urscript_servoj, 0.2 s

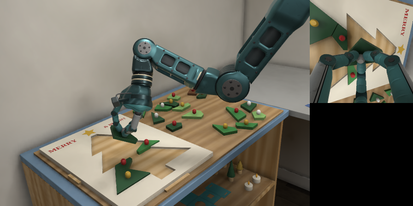R joints -35 25 92 35 -113 63, 447 329 129, 35 26 -90, 89 -38 24, 10, tips 0 -14 152, 11 6 152, -12 7 152. Torso joints 727. Base. Camera -279 785 566, 72 -58 -39, -64 -76 -6
servoj([-0.6077, 0.4345, 1.6082, 0.6175, -1.9648, 1.0935])
rq_move(237)
set_thumb([0.000, -0.014, 0.152])
set_index([0.011, 0.006, 0.152])
set_middle([-0.012, 0.007, 0.152])
set_torso([0.727])
set_base([0.000, 0.000, 0.0000])

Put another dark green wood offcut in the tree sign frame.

servoj([-0.6453, 0.4477, 1.5045, 0.7099, -1.9372, 1.4958])
rq_move(255)
set_thumb([0.000, -0.002, 0.146])
set_index([-0.003, 0.000, 0.144])
set_middle([0.005, -0.001, 0.142])
set_base([0.000, 0.000, -0.0002])
